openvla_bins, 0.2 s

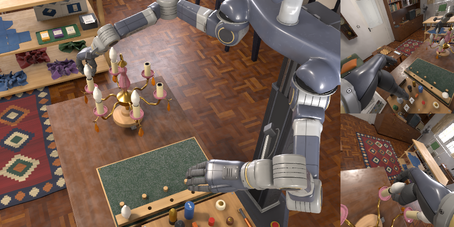R -345 -174 1529, -3 70 72, -90 -33 28, 25, tips 14 27 124, 24 67 125, 6 67 125, -10 43 56, -22 42 51. L 110 162 938, -13 35 93, 98 16 8, 96, tips 15 12 123, 21 -106 124, 4 -106 125, -13 -107 122, -28 -104 102. Base. Camera 1217, 0 -70 -72

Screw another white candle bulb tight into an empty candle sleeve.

128 128 128 125 185 190 27 128 128 128 128 128 128 128 128 128 128 128 128 128 128 128 128 128 128 128 128 128 255 128 128 128 128 128 128 128 128 128 128 128 128 128 128 128 128 128 128
